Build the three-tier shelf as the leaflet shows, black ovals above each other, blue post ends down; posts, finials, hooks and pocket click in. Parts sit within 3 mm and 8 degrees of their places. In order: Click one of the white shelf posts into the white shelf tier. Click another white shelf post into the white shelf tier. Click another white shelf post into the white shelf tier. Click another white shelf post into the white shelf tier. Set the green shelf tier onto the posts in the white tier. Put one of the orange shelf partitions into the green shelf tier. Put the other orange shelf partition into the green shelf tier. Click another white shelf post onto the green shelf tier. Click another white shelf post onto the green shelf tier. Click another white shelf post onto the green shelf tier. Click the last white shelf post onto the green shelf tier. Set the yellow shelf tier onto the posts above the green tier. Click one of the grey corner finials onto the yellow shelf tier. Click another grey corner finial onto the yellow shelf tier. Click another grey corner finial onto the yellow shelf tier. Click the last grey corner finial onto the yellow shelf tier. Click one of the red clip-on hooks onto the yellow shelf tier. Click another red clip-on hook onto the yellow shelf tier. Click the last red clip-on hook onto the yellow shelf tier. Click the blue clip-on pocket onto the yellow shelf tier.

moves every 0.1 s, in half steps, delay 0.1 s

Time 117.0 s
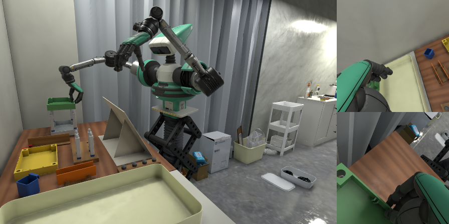C515 R341570560477596483573529562000t515539623i521552625m502550624r487547621l472549609e393495604 L462505430500600499571501571096t515512623i521394624m504394625r487393622l472396602e540516441

R500498497500500500500
Rt500538477i498474485m503491496r501497499
hold
R502502501
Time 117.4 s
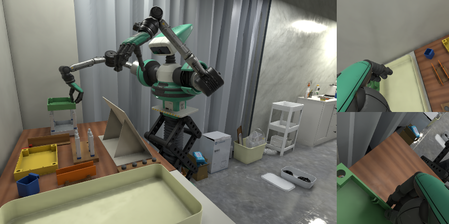C515 R341570560477596484573528562000t515539623i521552625m503550624r487547621l472549609e393495604 L462505429500600499571501571096t515512623i521394624m504394625r487393622l472396602e540516441

R503510503500502500500i498475486m499494498r501496498
R502516501m498495498
R500516500
R500512500m499493497
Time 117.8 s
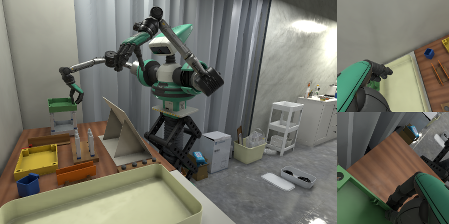C515 R341572560478596484574527562000t514538623i521551625m505551626r487548622l472549609e393495603 L462505430500600499571501571096t515512623i521394624m504394625r487393622l472396602e540516441

R502514501
R500520500502500501500m500493496
R497524500
R496524499t501538478m501492496r502495498
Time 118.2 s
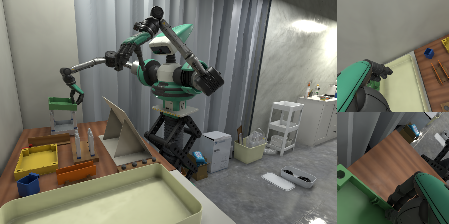C515 R341573561477596484574528562000t514539623i521551625m504550625r487548622l472549609e393496603 L463505430500600499571501571096t515512623i521394624m504394625r487393622l472396602e540516441

hold
hold
hold
hold
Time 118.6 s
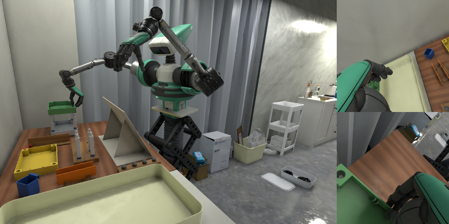C515 R341576560478596485574527562000t514538623i521552625m504550625r488547621l472549609e392497602 L462505429500600499571501571096t515512623i521394624m504394625r487393622l472396602e540516441

R500502500500500500500t500530485i498481490m501494497r500498499
Rt500511496i499493497m500498499r500499500
Rt500499500i500501500m500501500r500501500
Ri499502500m500502500r500502500l500502500
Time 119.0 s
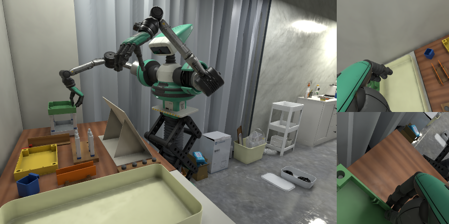C515 R341576560478596485574527562000t514538624i521551625m504550625r488547621l472549609e392497602 L462505430500600499571501571096t515512623i521394624m504394625r487393622l472396602e540516441

Rt499499499i500502500m500503500r500503500l500503500
Rt499499499i500503500m500503500r500503500l500504500
Rt499496500i500506500m500507500r500507500l499506500
Rt500491500i500512500m500511500r500512500l500515500
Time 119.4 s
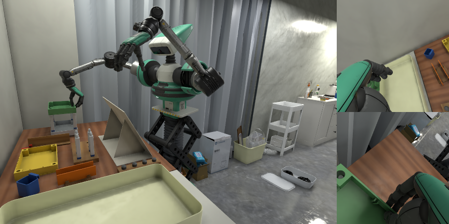C515 R341577560477596485574527562003t514535623i521554625m504553625r488549621l472551609e392497602 L462505430500600499571501571096t515512623i521394624m504394625r487393622l472396602e540516441

Rt501493501i500509501l500513500
Rt501497501r500510500l501508500
Rl501504500
hold
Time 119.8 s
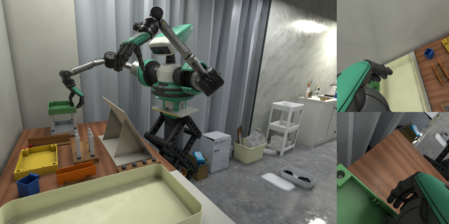C515 R341577560477596485574527562021t515528624i521565626m504563625r488561621l472565609e392497602 L462505430500600499571501571096t515512623i521394624m504394625r487393622l472396602e540516441

Rt500501500
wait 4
R501500498
hold
hold
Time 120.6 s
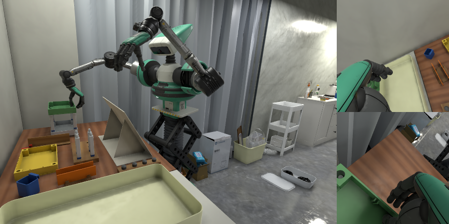C515 R341577560477596485574527562020t515529624i521565626m504564625r488565621l473567609e392497602 L462505430500600499571501571096t515512623i521394624m504394625r487393622l472396602e540516441

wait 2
Li499500500m500507500r500502500
Li497500500m500533494r500520501l501508504
Li495500500m501556473r501552487l503537506
Li495500500m502552456r502563458l507561486
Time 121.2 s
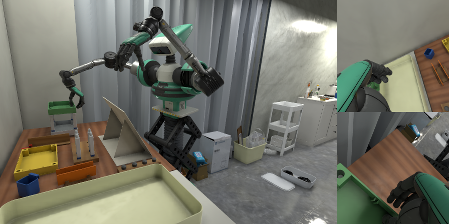C515 R341577560477596485574527562020t515529624i521565626m504564625r488565621l473567609e392497602 L462505430500600499571501571093t515512623i519394624m504415623r488405623l472400605e540516441

Lm502529460r502544447l506555457
Lm501509477r502516459l505528452
Lm501503492r501502485l501504471
Lm500501494l500499491
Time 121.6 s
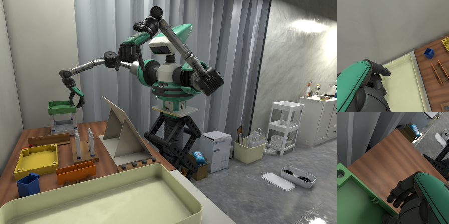C515 R341577560477596485574527562020t515529624i521565626m504564625r488565621l473567609e392497602 L462505430500600499571501571072t515512623i515395624m506456579r490460570l479462564e540516441

Lm500500496r500500498
Lr500499497l500500498
R500484500 Lr500499497l500500499
R500456500
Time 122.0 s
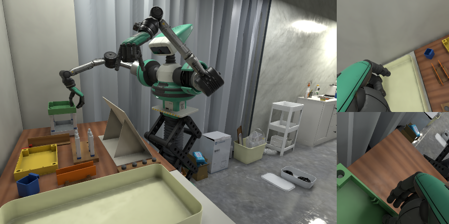C515 R341577560477596485574527562020t515529624i521565626m504564625r488565621l473567609e392497602 L462505430500600499571501571072t515512623i515395624m506457574r490460567l479461560e540516441

R500440500500498500500
R502446501500494500500e505488510
R502456501501484498500
R500460500503474497500
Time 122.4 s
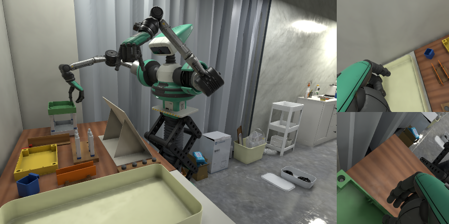C515 R341567560478596484573527563020t515529624i521565626m504564625r488565621l473567609e394494604 L462505430500600499571501571072t515512623i515395624m506457574r490460567l479461560e540516441

R500460500503466497500
R500460503504460498500
R500458503504458498500
R502456501504460498500
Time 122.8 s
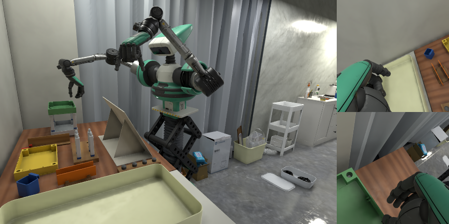C515 R341559560483597481557525578020t515529624i521565626m504564625r488565621l473567609e395491604 L462505429500600499571501571072t515512623i515395624m506457574r490460567l479461560e540517441

R502458501504460498500
R503458503504460498500
R505458504504460498500
R505458504504460498500
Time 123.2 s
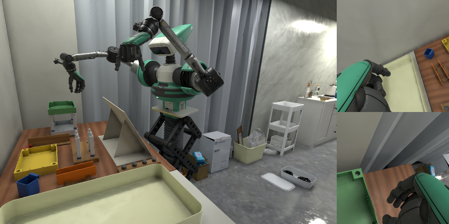C515 R342550561491597480530522593020t515529624i521565626m504564625r488565621l473567609e397487606 L462505429500600499571501571072t515512623i515395624m506457574r490460567l479461560e540517441

R506458502504458498500
R506458502506458500500e515476510
R507458504506460500500e517476514
R509458505506460500500
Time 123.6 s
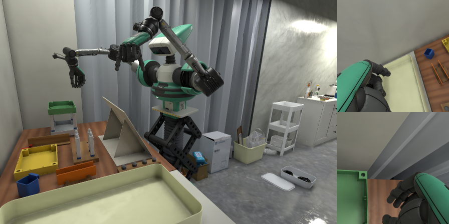C515 R343541562498598481502519598020t515529624i521565626m504564625r488565621l473567609e399483608 L462505430500600499571501571072t515512623i515395624m506457574r490460567l479461560e540517441

R510458506506460500500e519480521
R511458509504460501500e524474521
R511458509504460501500
R513458509504460501500
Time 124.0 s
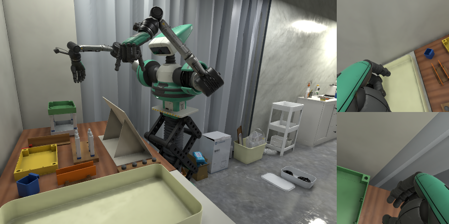C515 R345533563503599484474516595020t515529624i521565626m504564625r488565621l473567609e403479612 L462505430500600499571501571072t515512623i515395624m506457574r490460567l479461560e540517441

R513460509504460501500e521488531
R515462510504458501500e527480530
R517462511504458501500e527486533
R520462514504460501500
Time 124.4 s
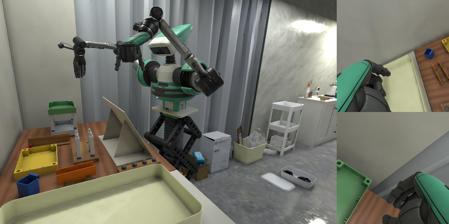C515 R347526565506599487451514586020t515529624i521565626m504564625r488565621l473567609e408476618 L462505430500600499571501571072t515512623i515395624m506457574r490460567l479461560e540517441

R521464515503460503500
R521466518503460503500
R523468519503460503500
R524470521503460503500
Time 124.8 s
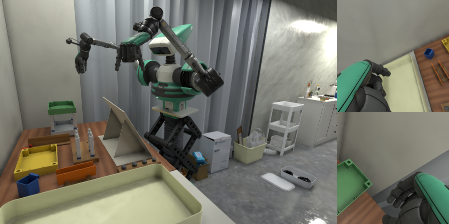C515 R352518569507599492426511566020t515529624i521565626m504564625r488565621l473567609e412477627 L462505429500600499571501571072t515512623i515395624m506457574r490460567l479461560e540517441

R526472522503460503500e525516548
R527476523503460503500e525520548
R529476527503460503500e521534549
R529480527503458503500e522538548
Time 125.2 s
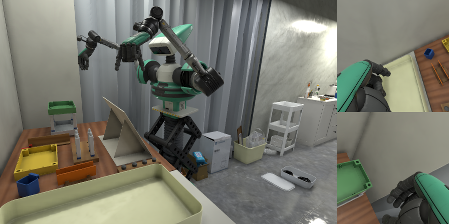C515 R357513573507600495411508546020t515529624i521565626m504564625r488565621l473567609e416481637 L462505430500600499571501571072t515512623i515395624m506457574r490460567l479461560e540516441

R529484530502460504500e528536547
R531486532502460504500e526542546
R532486530502460504500
R532488530502458504500
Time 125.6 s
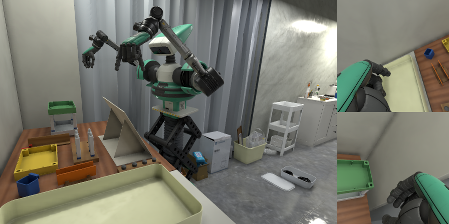C515 R363509580505600498401505515020t515529624i521565626m504564625r488565621l473567609e421490647 L462505430500600499571501571072t515512623i515395624m506457574r490460567l479461560e540516441

R532490533502460504500
R534490534502460504500
R534490534500460503500
R534490531500460503500
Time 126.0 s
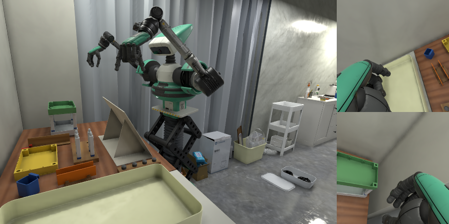C515 R370507586502600500401502486020t515529624i521565626m504564625r488565621l473567609e429497655 L462505430500600499571501571072t515512623i515395624m506457574r490460567l479461560e540516441

R529492527500466503500
R522494521500474503500e524526515
R512498513499484502500e509524508
hold
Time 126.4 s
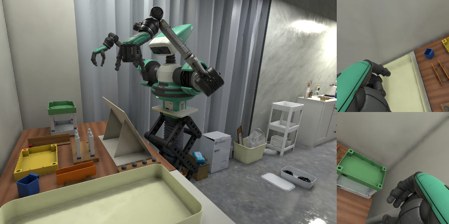C515 R375506591500600500406500465020t515529624i521565626m504564625r488565621l473567609e438501660 L462505430500600499571501571072t515512623i515395624m506457574r490460567l479461560e540516441

hold
hold
hold
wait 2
B500500496
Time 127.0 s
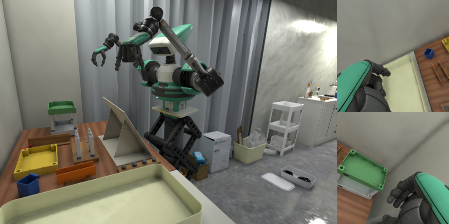C515 R375506591500600500407500463020t515529624i521565626m504564625r488565621l473567609e438503661 L462505430500600499571501571072t515512623i515395624m506457574r490460567l479461560e540517441

B499500487
B498500473
R502498501 B497500460
B496500448
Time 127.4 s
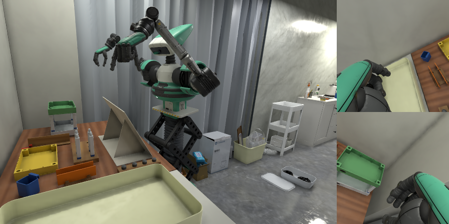C515 R377506598500600500405500468020t515529624i521565626m504564625r488565621l473567609e442503663 L456505432500600499574501567072t515512623i515395624m506457574r490460567l479461560e536517440

B495500438
B494501430
B494501423
B494501419
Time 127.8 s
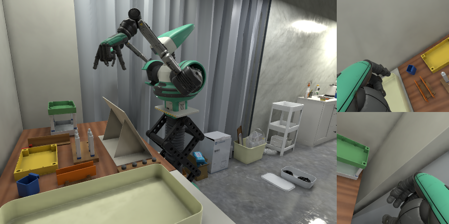C515 R388506622500600500401500486020t515529624i521565626m504564625r488565621l473567609e461503674 L436505445500600499585501553072t515512623i515395624m506457574r490460567l479461560e517517439

B494500418
B494500420
B494500423
B495501429
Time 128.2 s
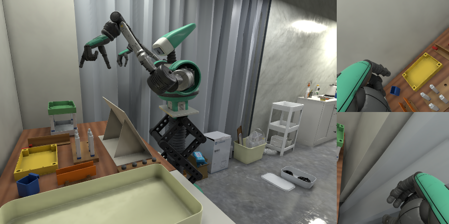C515 R404506646500600500400500506020t515529624i521565626m504564625r488565621l473567609e490503683 L416505463500600500594501535072t515512623i515395624m506457574r490460567l479461560e491517441

B495500438
B496500449
B497500461
B498500474
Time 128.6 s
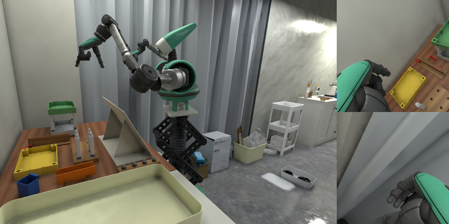C515 R423506665500600500403500523020t515529624i521565626m504564625r488565621l473567609e514503686 L402505482499600500598501517072t515512623i515395624m506457574r490460567l479461560e472517448

B499500487
B500500491
B501501484
B501501470
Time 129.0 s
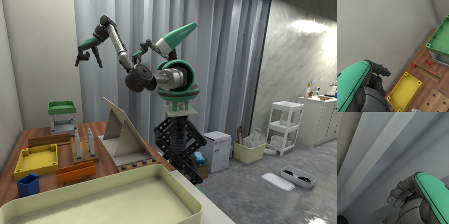C515 R429506670500600500404500529020t515529624i521565626m504564625r488565621l473567609e521503686 L397505489499600500599501512072t515512623i515395624m506457574r490460567l479461560e466517450

B502502457
B503502446
B503503436
B503503427
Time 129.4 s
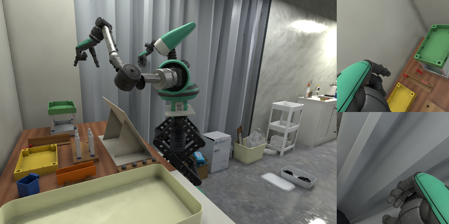C515 R443506679500600500409500541020t515529624i521565626m504564625r488565621l473567609e533503683 L388505504499600500600501499072t515512623i515395624m506457574r490460567l479461560e453517455

B503503421
B504503419
B504503418
B504503420
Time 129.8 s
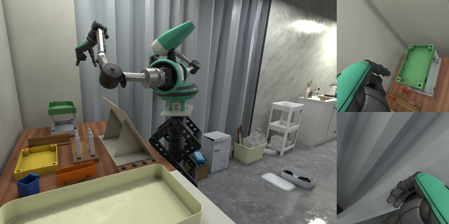C515 R469506690500600500420500560020t515529624i521565626m504564625r488565621l473567609e557503675 L377505531499600500597501477072t515512623i515395624m506457574r490460567l479461560e430517470

B503503425
B503503432
B502503441
B502502452
